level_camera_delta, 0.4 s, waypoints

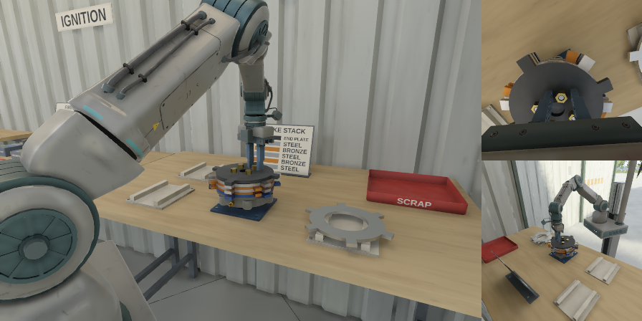R 40 239 814, 0 100 0, 66 0 -75, 30. Base. Camera 370, 0 27 96, 100 2 0

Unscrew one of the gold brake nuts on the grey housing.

R500499500500612500500 B500500499
